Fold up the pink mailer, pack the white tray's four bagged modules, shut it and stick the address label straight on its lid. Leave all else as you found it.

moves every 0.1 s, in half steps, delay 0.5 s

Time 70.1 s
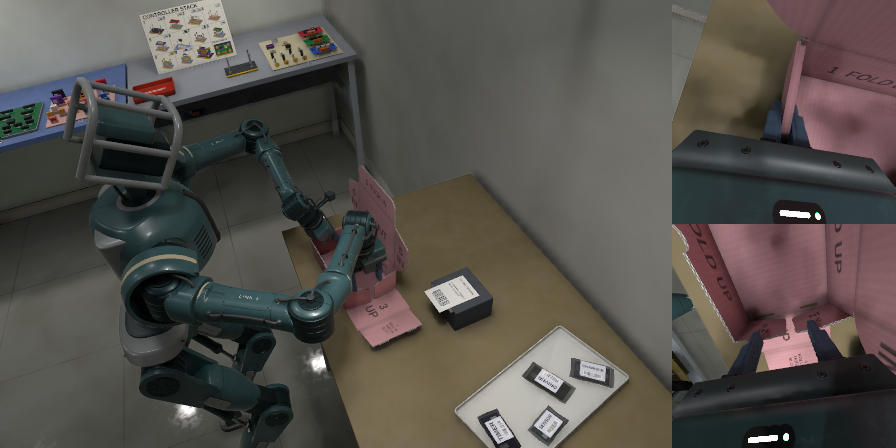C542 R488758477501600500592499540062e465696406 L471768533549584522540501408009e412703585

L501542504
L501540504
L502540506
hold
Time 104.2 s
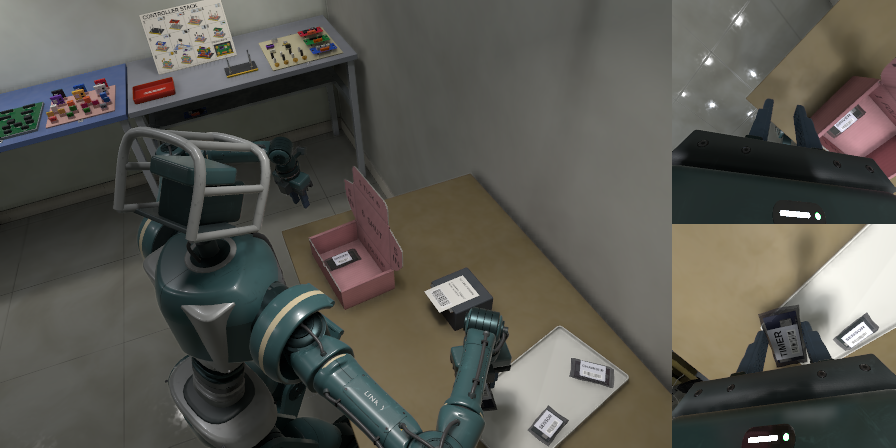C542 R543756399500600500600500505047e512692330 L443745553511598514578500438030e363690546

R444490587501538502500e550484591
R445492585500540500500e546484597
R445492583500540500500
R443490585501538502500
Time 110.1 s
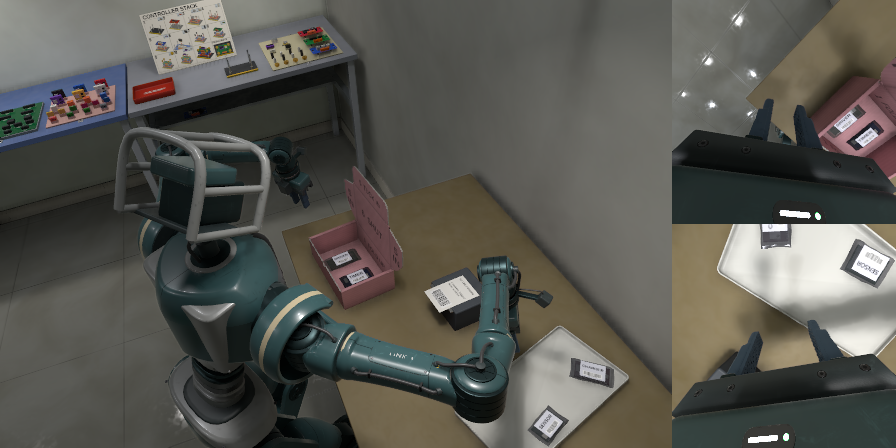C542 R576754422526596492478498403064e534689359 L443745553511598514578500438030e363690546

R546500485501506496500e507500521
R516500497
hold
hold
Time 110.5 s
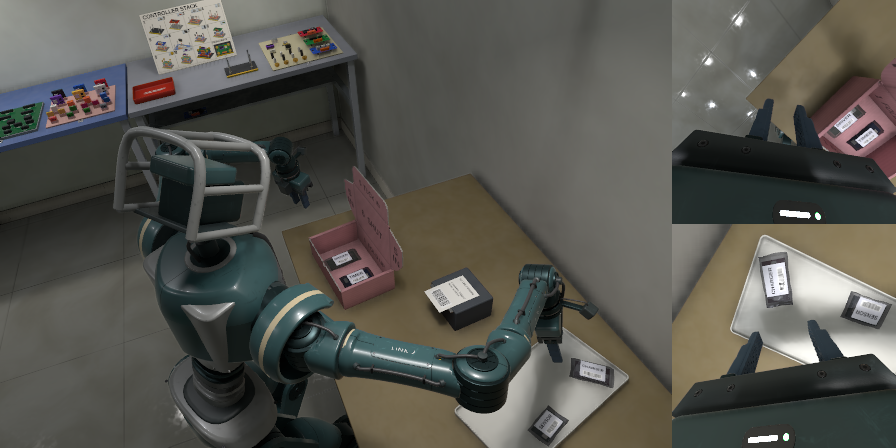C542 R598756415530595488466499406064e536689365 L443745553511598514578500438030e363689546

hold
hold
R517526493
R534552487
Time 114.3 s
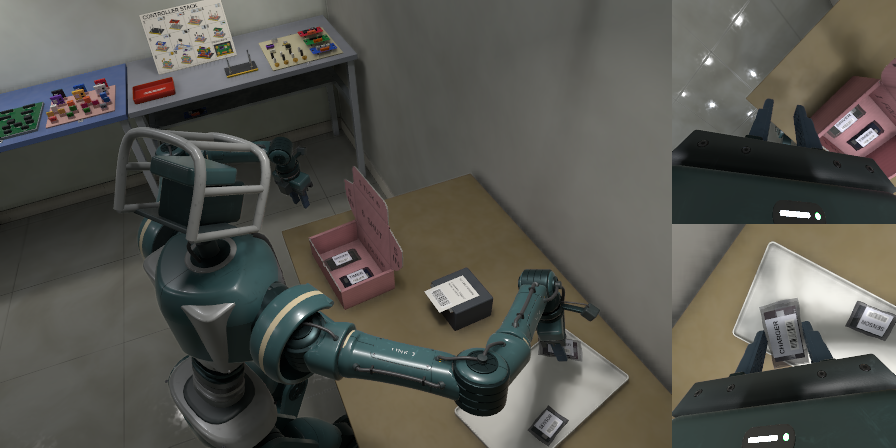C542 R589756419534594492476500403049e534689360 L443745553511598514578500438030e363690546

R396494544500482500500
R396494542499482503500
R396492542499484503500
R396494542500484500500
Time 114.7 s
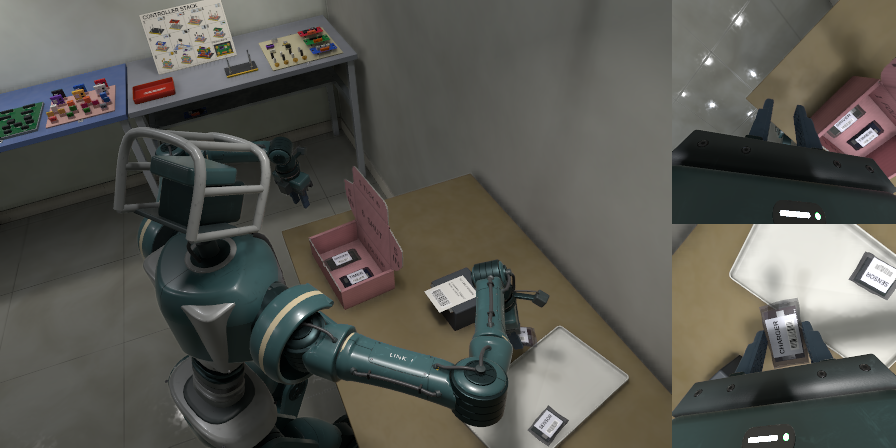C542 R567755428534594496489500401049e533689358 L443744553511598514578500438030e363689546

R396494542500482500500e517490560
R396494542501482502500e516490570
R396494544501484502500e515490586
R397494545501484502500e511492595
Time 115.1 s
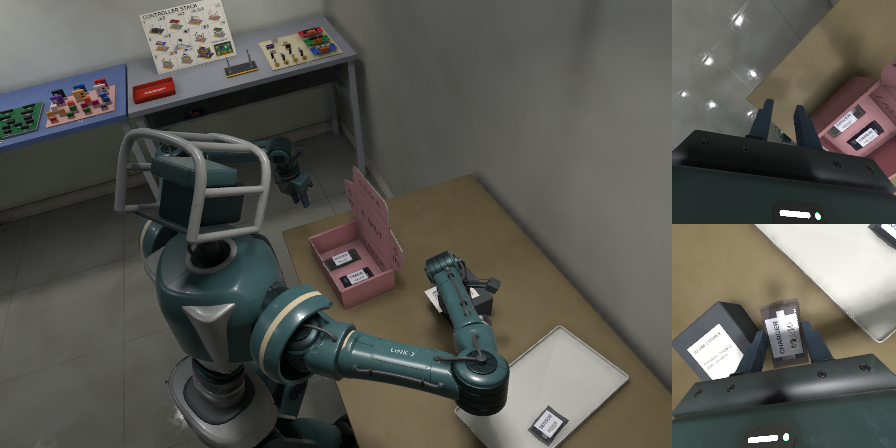C542 R547754436534594500500500400049e534688361 L443745553511598514578500438030e363690546

R401492552500482500500e507492607
R406494561498482501500e497494621
R416494573499482503500e484494623
R426492584501484502500e476496617
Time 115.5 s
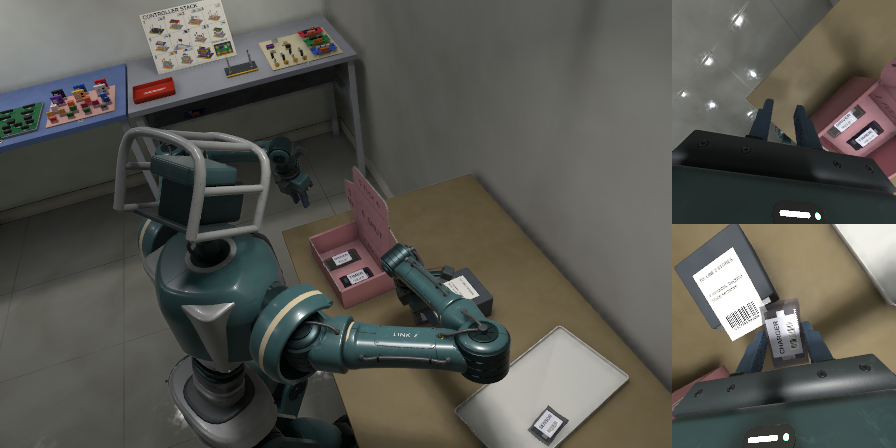C542 R525752444534594504513500401049e538686374 L443745553511598514578500438030e363689546

R437492592502484499500e469498608
R444496595500482500500e464500598
R449498598501486502500e457500589
R452498601503490501500
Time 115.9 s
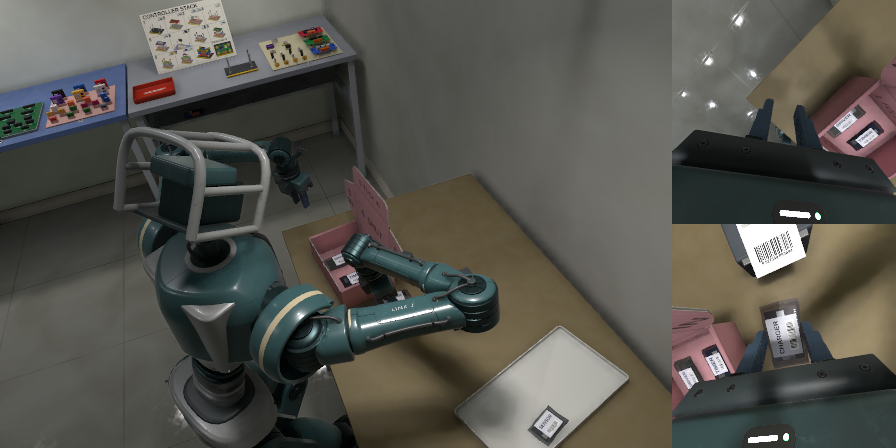C542 R502750459533594509527499404049e538684404 L443745553511598514578500438030e363690546

R455498603502494499500
R458498604
R457500602
R458506599e431508568
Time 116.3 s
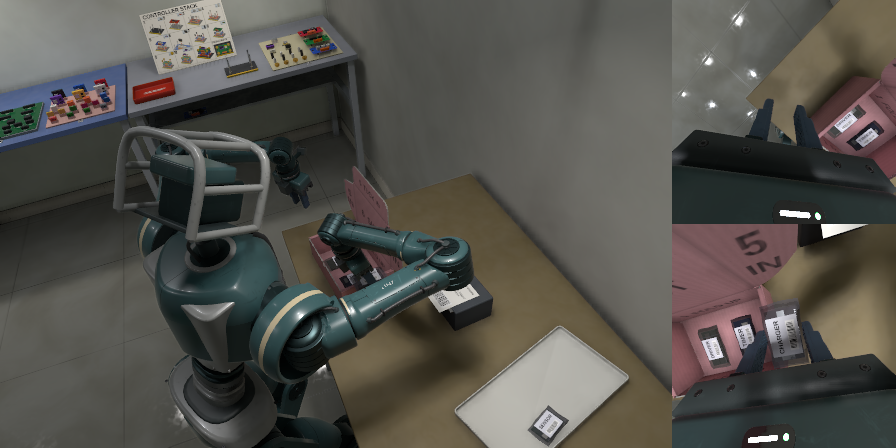C542 R489749479532594512538499407049e530684427 L443745553511598514578500438030e363690546

R463532587e433518559
R472560570
R486580540
R497584516
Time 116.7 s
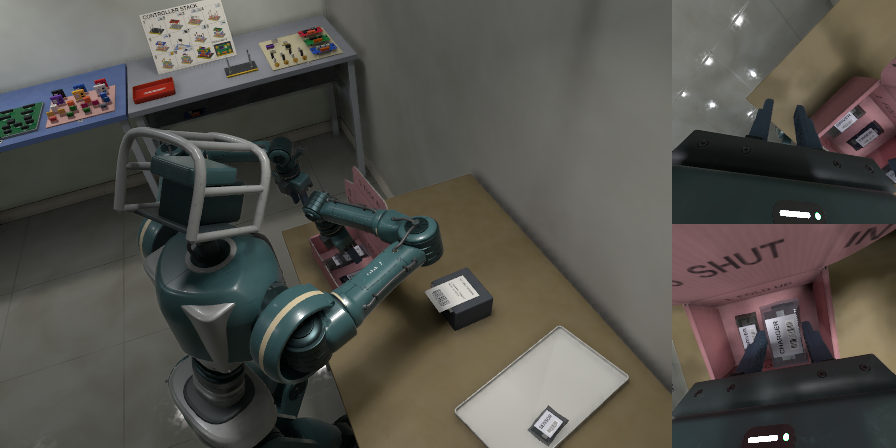C542 R481749499531594513540499408049e520685440 L443745553511598514578500438030e363690546

R503572501
R502550499500500500510
R502524499500500500500
hold
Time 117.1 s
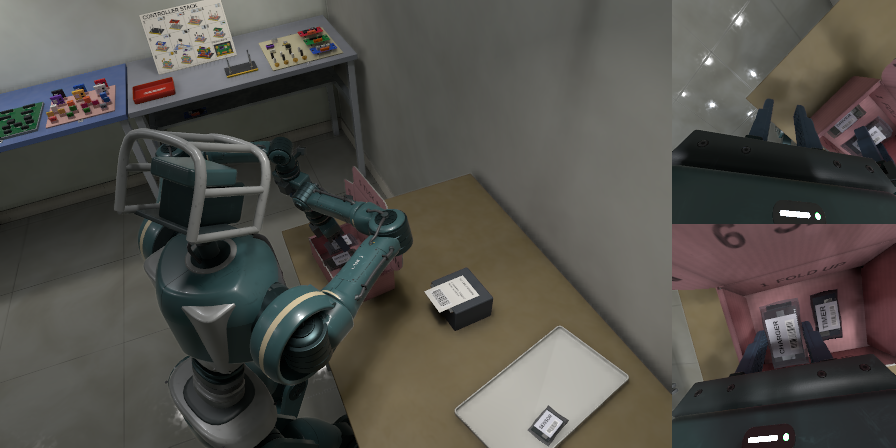C542 R473760516531594513540499408049e504693454 L443745553511598514578500438030e363690546

hold
hold
hold
R488464495e499476503
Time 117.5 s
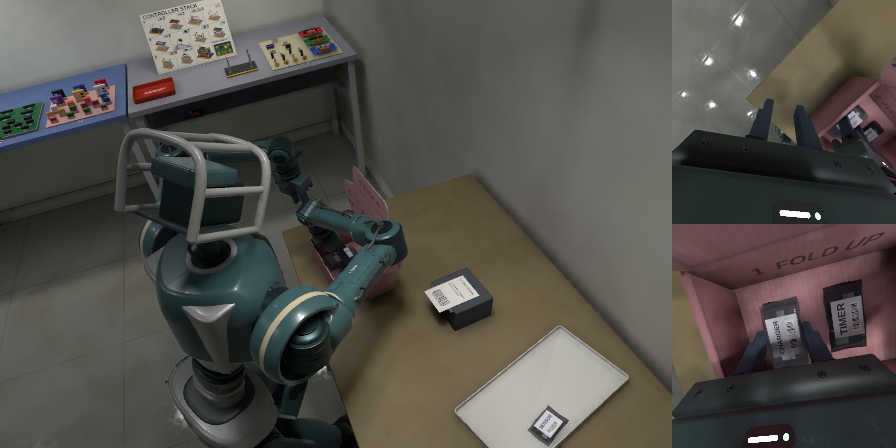C542 R473771516531594513540500408053e503699455 L443745553511598514578500438030e363690546

R477428488e503456501
R478410478e511446496
R488416464500500500535
R520440445
R550472427498498501500
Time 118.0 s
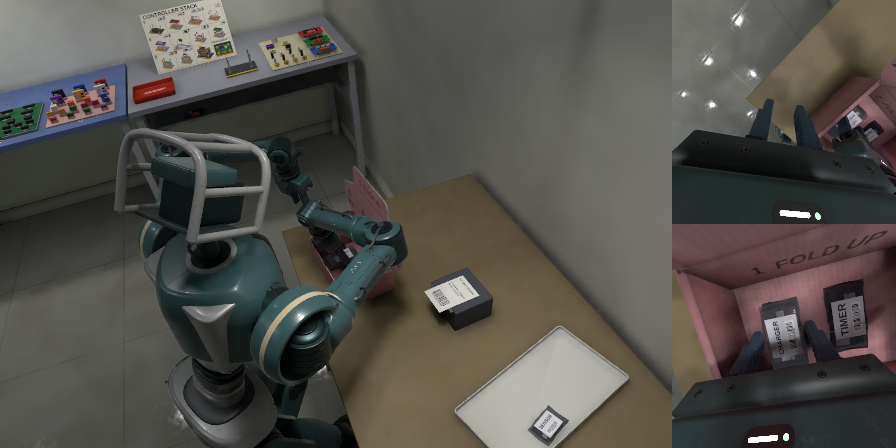C542 R473771516531594514540500408059e503699455 L443745553511598514578500438030e363690546

R568494417496484501500
R571500419494472502500e578484416
R571504419492466501500
R571504419490464501500
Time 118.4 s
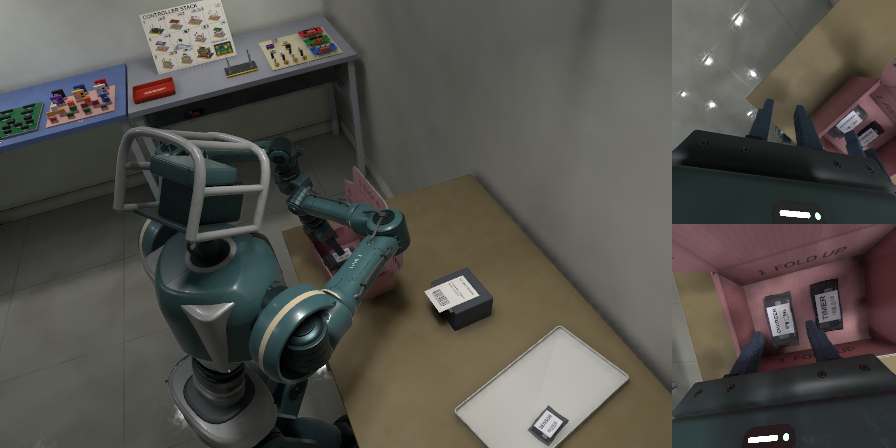C542 R469752510531594514540501409067e509688451 L443745553511598514578500438030e363689546

R571504419490464501500
R571504419492466501500
R571504421492466501500e541492380
R571504421492464501500e528492378
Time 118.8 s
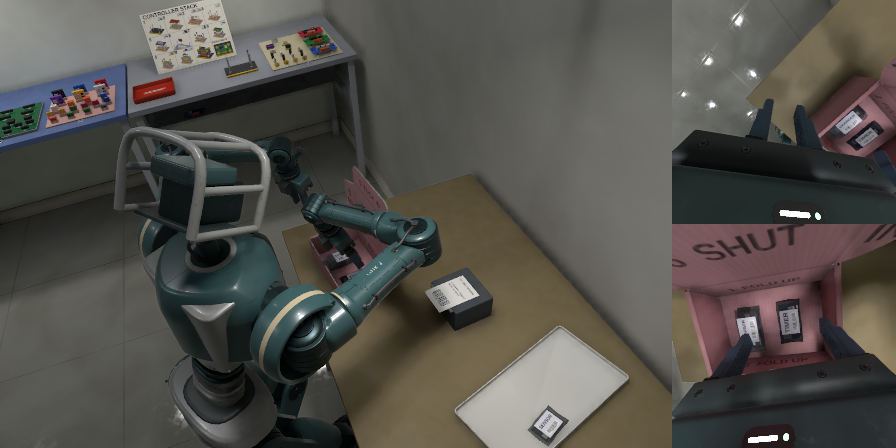C542 R482751495529594516550499414094e522686439 L443745553511598514578500438030e363689546

R571502419492464501500e518496372
R571502419492464501500e508502367
R571502419492464501500e494504376
R571504419490464501500
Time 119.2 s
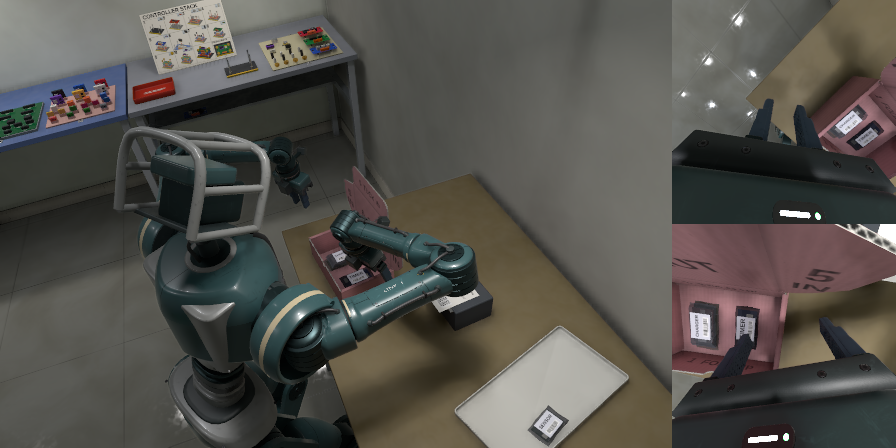C542 R497751478524596517571495430094e535685415 L443745553511598514578500438030e363689546

R571502419490464501500
R573504418492464501500
R571504419492464501500
R571502419492464501500
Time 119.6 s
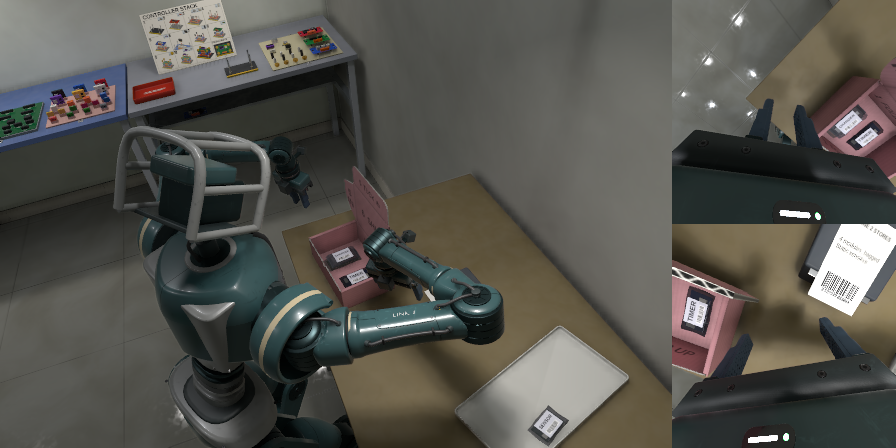C542 R514752458517597517589492455094e539684380 L443745553511598514578500438030e363689546

R573502418492464501500
R573504418492464501500
R571504419489464499500
R571502419491462499500
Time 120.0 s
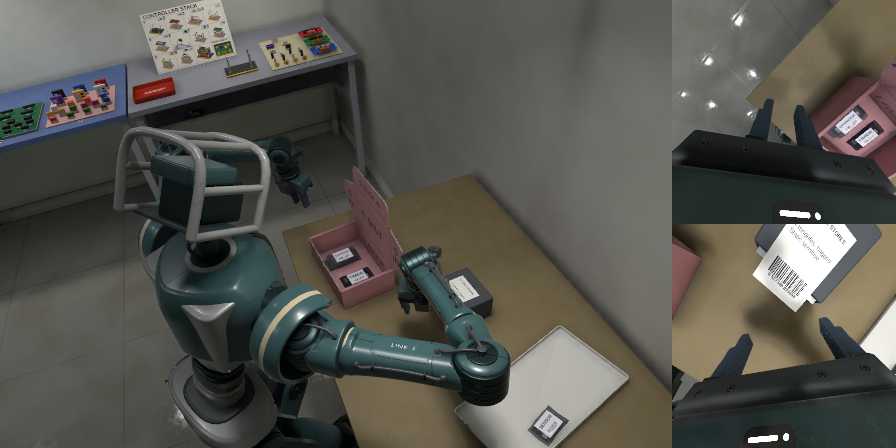C542 R527753443512598516597491478094e534686361 L443745553511598514578500438030e363689546

R571502419492462501500
R570502417492464501500
R571502419492464501500
R571504419490464501500
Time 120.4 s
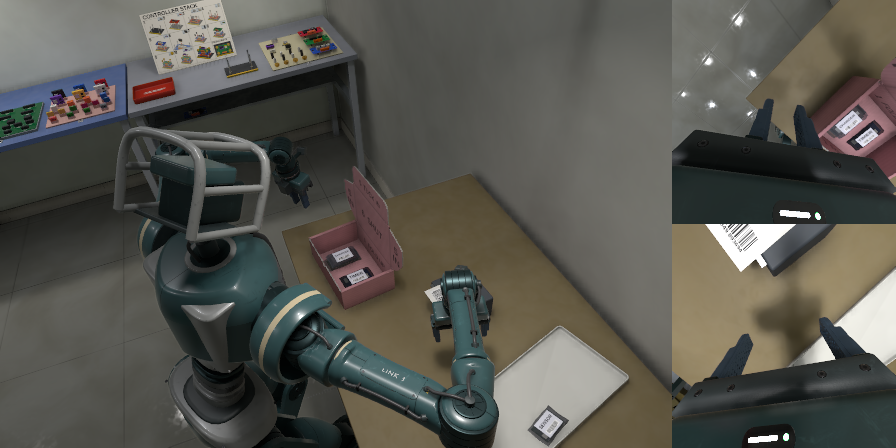C542 R544753423506599512599493508094e524690342 L443745553511598514578500438030e363689546

R571504419491462499500
R569502421491462499500
R563502427492466501500
R554502439492472501500
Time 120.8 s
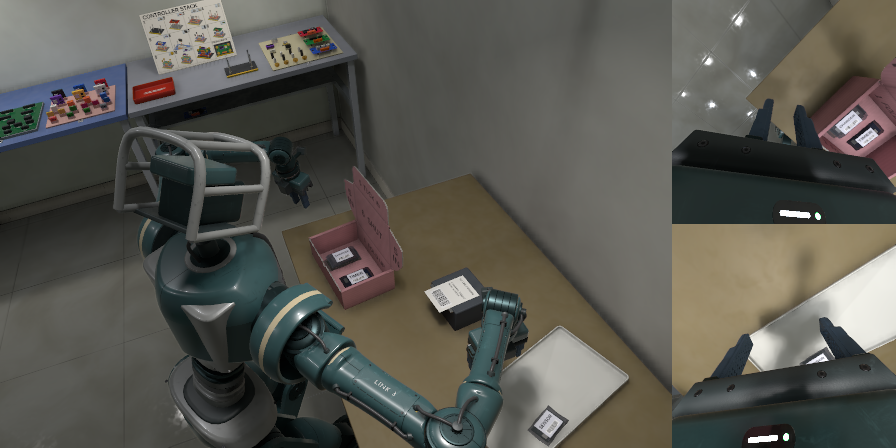C542 R560754405503600508594495535094e519692337 L443745553511598514578500438030e363689546

R533502464496484499500
R511500488
hold
hold
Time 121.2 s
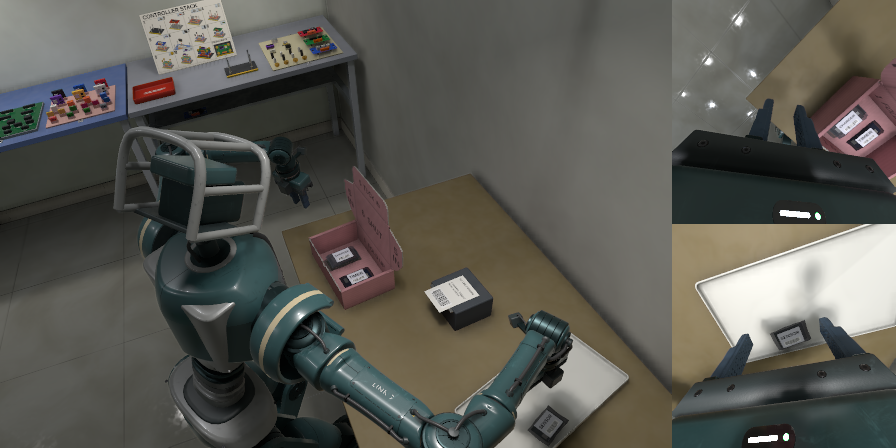C542 R573754390501600503583498556094e519692336 L443745553511598514578500438030e363689546

R496532501500498500500
R492564502
R492576502
R496572501
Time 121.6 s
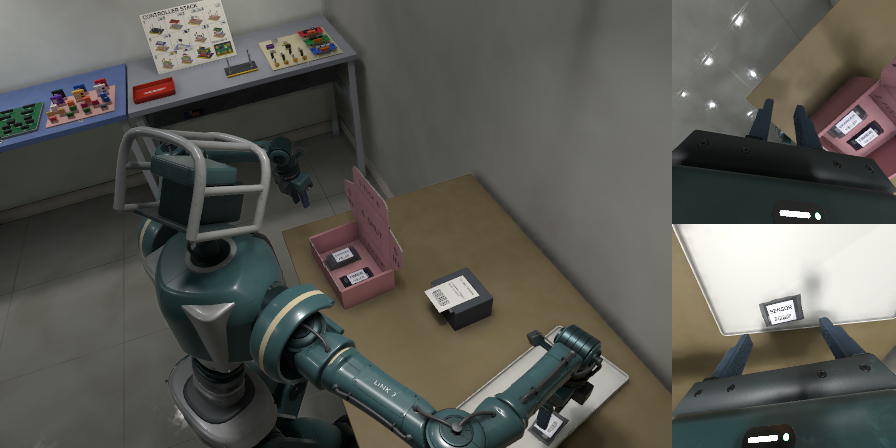C542 R580755381500600500574500567094e520691337 L443745553511598514578500438030e363689546

R498558501
R498542501
R498522501
R500506500
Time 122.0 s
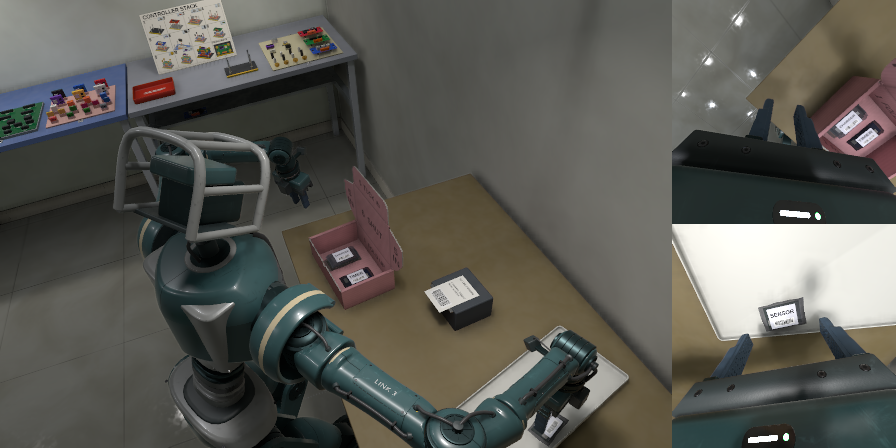C542 R579761381500600500574500567094e520692338 L443745553511598514578500438030e363689546

hold
R500498500499500498496
R500500500
R500500500500500500496
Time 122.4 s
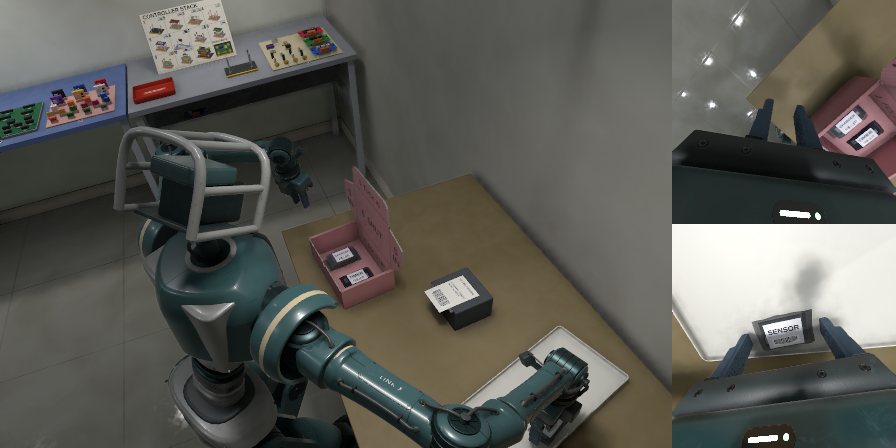C542 R579774382500600500574500567094e522693340 L443745553511598514578500438030e363689546

hold
R500500500500500500496
hold
R500500500500500500496
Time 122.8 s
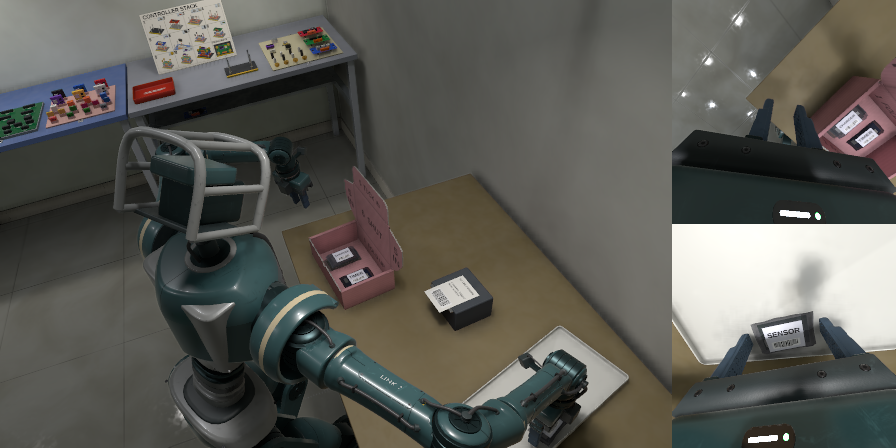C542 R579775382500600500574500567090e522693340 L443745553511598514578500438030e363689546

hold
R500500500500500500496
hold
R500500500500500500496
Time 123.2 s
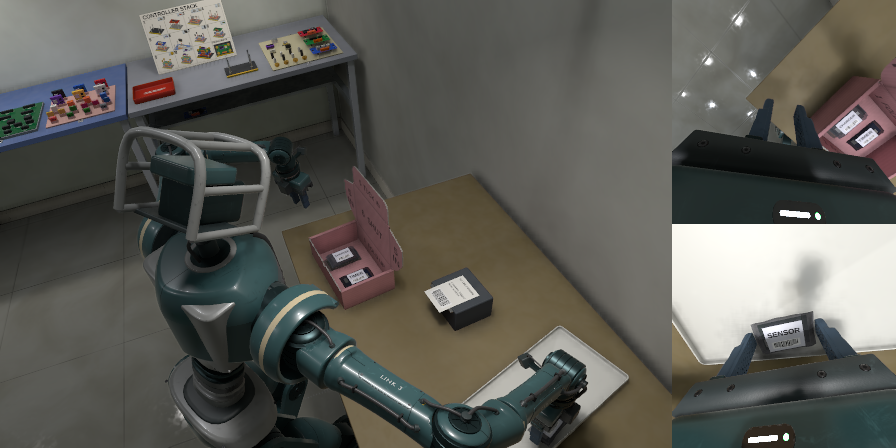C542 R579775382500600500574500567082e522693340 L443745553511598514578500438030e363689546

hold
R500500500500500500505
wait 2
R499462503500502500500
R494428506500506500500
R478420522501518502500
R460432540501532502500
R445456557501538502500
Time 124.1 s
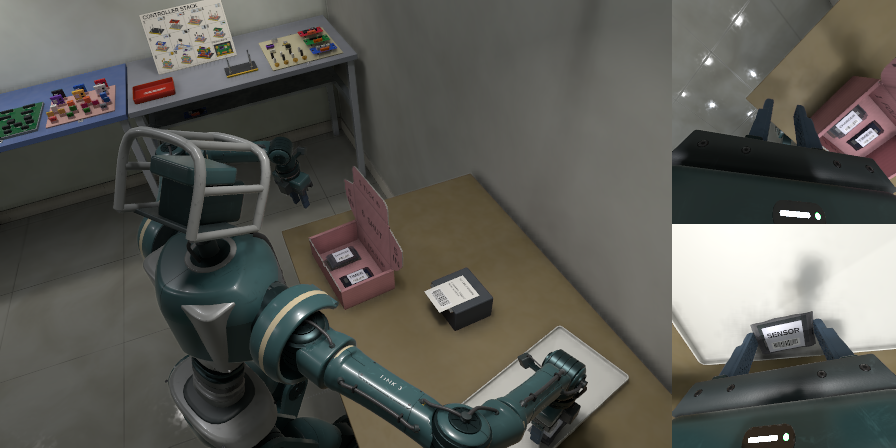C542 R579775382500600500574500567078e522693340 L443745553511598514578500438030e363689546

R435480567501540502500
R430492571501538502500
R429494573501538502500
R428494571501540502500
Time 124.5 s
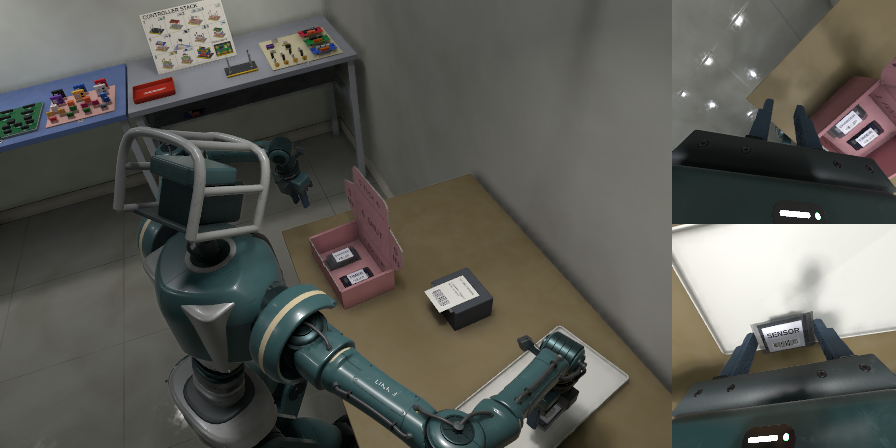C542 R574760386500600500582500557078e519692337 L443745553511598514578500438030e363689546

R430492571501540502500
R432492570500540500500
R431494572500540500500
R431494572501540502500
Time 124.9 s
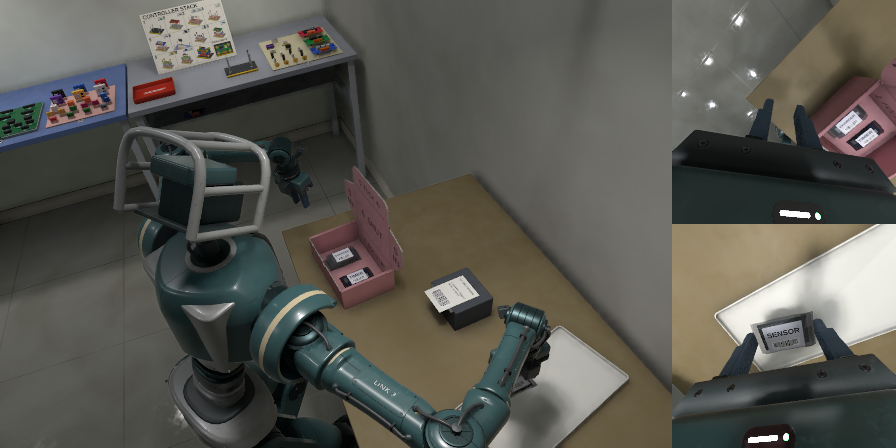C542 R560756401500600500595500531078e521691338 L443745553511598514578500438030e363689546

R430492571501538502500
R428492571501538502500
R429494573503540501500
R431492572503540501500
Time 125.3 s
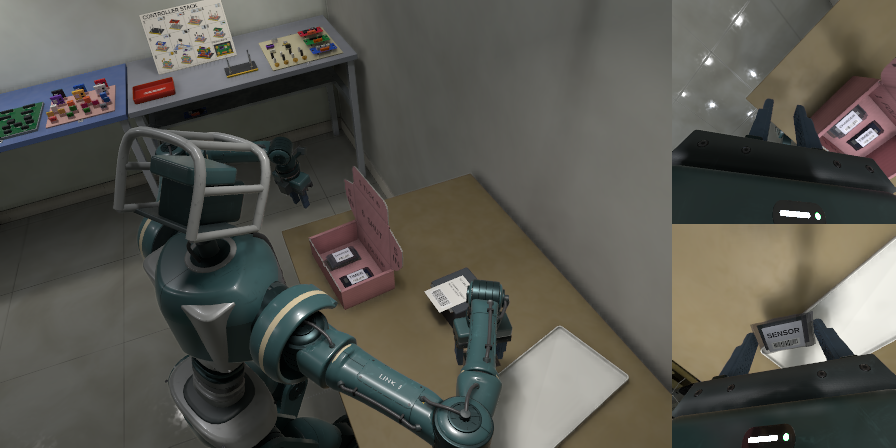C542 R545755416501600499600499502078e526692345 L443745553511598514578500438030e363689546

R430492571501540502500
R430494571501540502500
R430494571501540502500
R430492571500540500500
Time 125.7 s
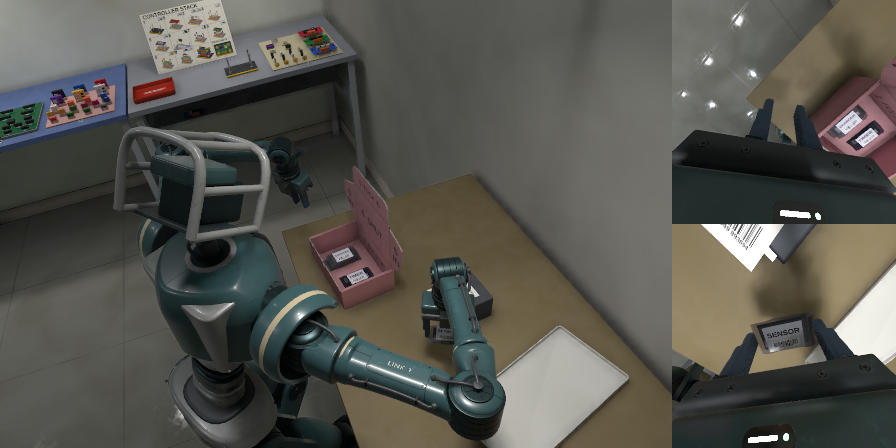C542 R531753430500600499597500477078e531692354 L443745553511598514578500438030e363689546

R430492571500540500500
R431492572501538502500
R433492574501538502500e492438607 Le501500502
R438494576500540500500e483434610
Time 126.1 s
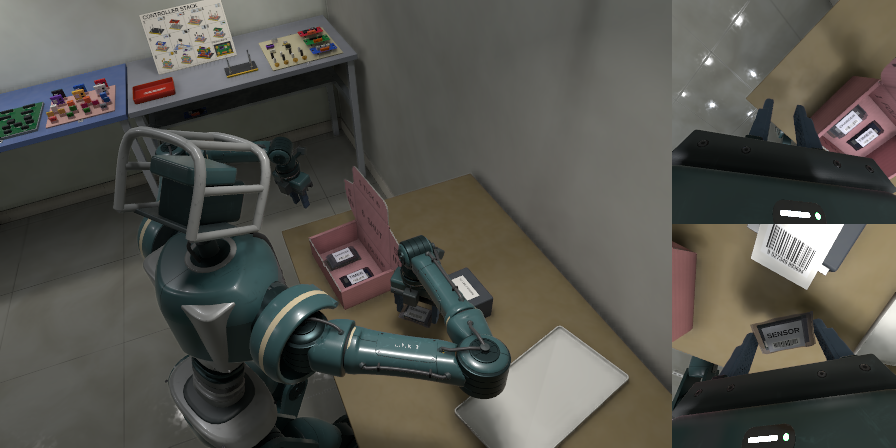C542 R514752447500600500585500447078e539694376 L443745553511598514578500438030e363689546

R445494583502540499500e476472602 Le500500500
R450498585501538502500e473502593
R458496591503532501500e463496594
R457500596502520499500e458504591
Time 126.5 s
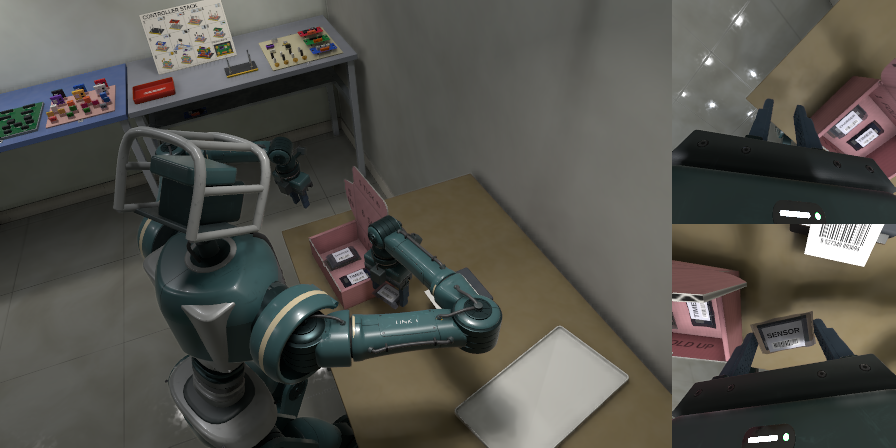C542 R499750463500600499566500425078e539690400 L443744553511598514578500438030e363689546

R456498600e448502592
R455498603
R456502600
R460522592
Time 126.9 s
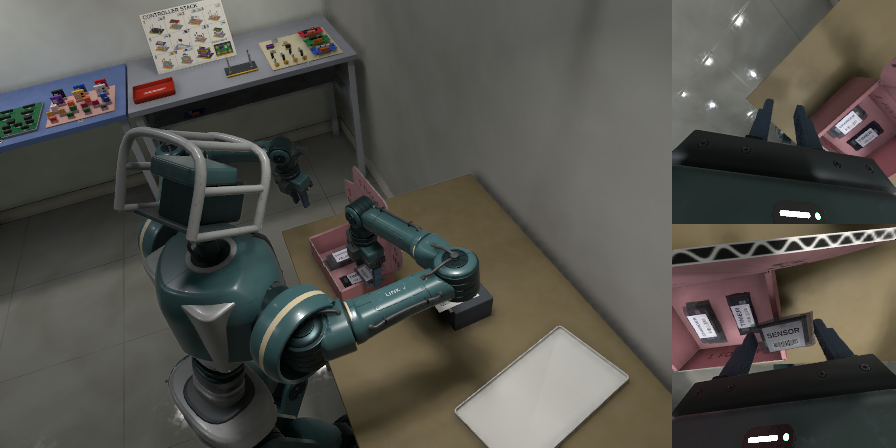C542 R489749479500600499545499411078e535686417 L443744553511598514578500438030e363689546

R467546580
R481570552
R495582523e476540518
R504572505
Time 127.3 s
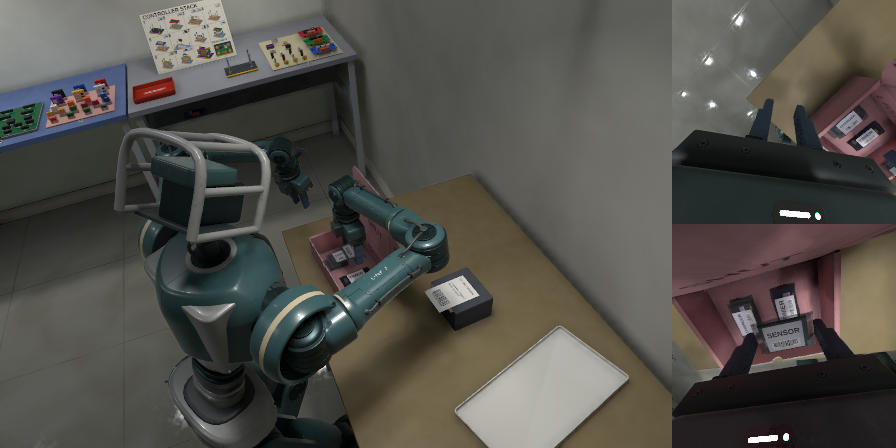C542 R480749501500600499540499408078e523687437 L443745553511598514578500438030e363690546

R502548499503498501510
R502524499500500500500
R502508499
R500502500500500500500
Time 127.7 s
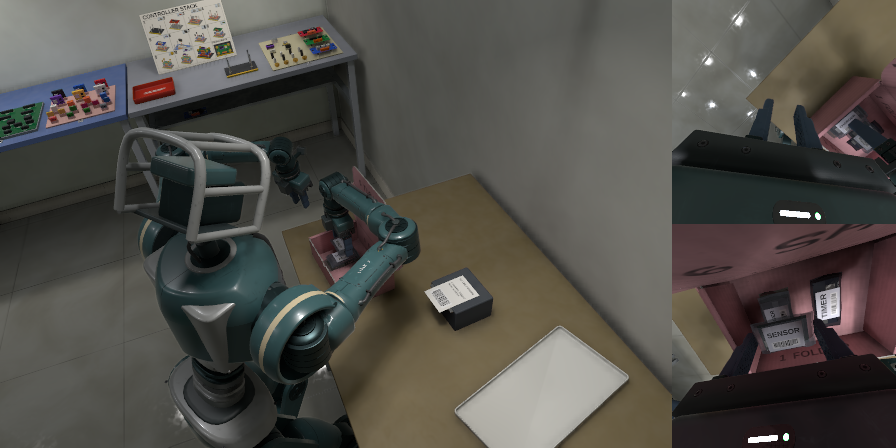C542 R473760515500600499540499408078e510693450 L443745553511598514578500438030e363690546

hold
hold
R500466500502500493500 L500500500500514500500
R500432500505500488500 L500500500500526500500
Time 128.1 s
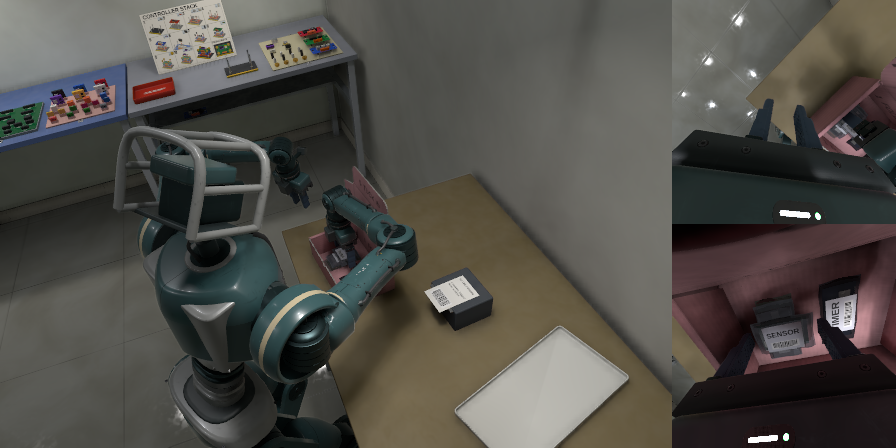C542 R473769515500600500540500408088e509699451 L443745553511598514578500438030e363689546

R500414500508500485500 L500500500499532498500
R501414497507500483500e500440500 L500500500499532498500
R499422498506500486500e493442504 L500500500498532501500
R498440501505500488500 L500498500498532501500
R500468500 L500498500500532500500
